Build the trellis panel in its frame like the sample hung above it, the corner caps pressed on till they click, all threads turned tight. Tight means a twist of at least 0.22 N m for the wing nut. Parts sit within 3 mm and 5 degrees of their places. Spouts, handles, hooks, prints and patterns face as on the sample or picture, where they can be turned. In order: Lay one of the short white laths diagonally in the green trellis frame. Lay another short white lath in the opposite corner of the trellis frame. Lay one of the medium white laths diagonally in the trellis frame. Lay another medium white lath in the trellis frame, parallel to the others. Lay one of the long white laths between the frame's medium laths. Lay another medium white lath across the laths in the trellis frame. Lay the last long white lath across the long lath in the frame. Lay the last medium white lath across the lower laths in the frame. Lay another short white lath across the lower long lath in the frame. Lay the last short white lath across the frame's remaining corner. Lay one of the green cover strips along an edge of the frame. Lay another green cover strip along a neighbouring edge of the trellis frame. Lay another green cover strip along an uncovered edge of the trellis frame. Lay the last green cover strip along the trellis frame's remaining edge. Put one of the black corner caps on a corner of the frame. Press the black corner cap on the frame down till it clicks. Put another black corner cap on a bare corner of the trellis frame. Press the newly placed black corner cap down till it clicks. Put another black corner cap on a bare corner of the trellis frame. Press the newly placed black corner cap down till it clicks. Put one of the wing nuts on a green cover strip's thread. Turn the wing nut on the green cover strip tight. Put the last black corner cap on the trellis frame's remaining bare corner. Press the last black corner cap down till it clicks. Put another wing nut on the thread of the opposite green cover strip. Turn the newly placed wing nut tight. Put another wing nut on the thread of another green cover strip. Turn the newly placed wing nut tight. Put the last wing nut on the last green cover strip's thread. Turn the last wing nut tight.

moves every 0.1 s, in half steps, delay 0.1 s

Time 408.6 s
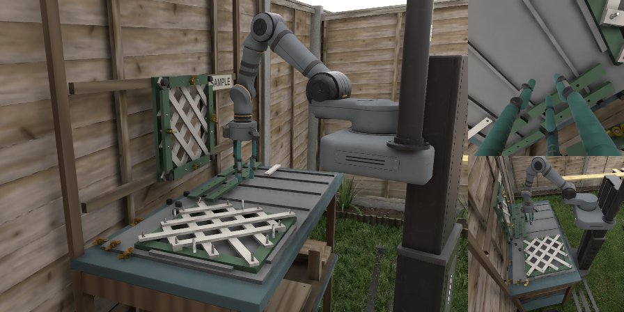C513 R509595602500600500468500405048e529469583

R544500594500484500500
R544500594500484500500
R545500596502482499500
R545500596503482500503
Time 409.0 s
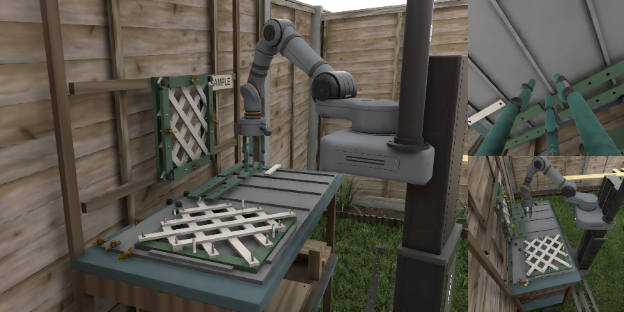C513 R519595623500600499481499402048e539472596

R544500594503484500500
R544500594500484500500
R545500596500482500500
R545500596502482499500
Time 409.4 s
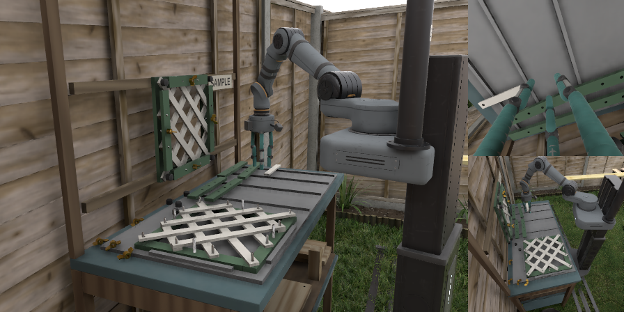C513 R529595644500600499494499400051e549478608

R544500594503482500500
R543502593503484500500
R540506582502486499500
R530514565501488502500
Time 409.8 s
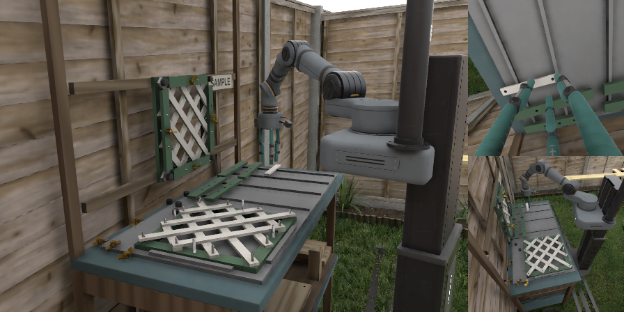C513 R539595664500600499507499400051e558488618

R515520538
R503524515503498500500
R497516502
hold
